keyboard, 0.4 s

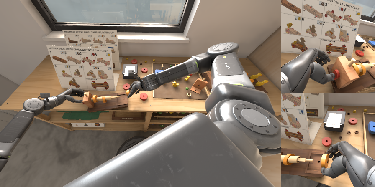R -67 518 345, -59 78 -23, 6 33 94, 43, tips 15 16 125, 21 75 126, 4 72 125, -12 67 122, -28 70 109. L -372 537 322, 74 67 12, 16 0 -99, 40, tips 15 -19 124, 21 -75 125, 4 -75 125, -12 -75 122, -27 -77 110. Base. Head -27 55. Camera 602, 1 83 55, 100 -1 0

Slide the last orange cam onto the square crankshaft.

R> a27 f11 s5 i3 q5 j8 x15 thumb 1 3 0 L> x1
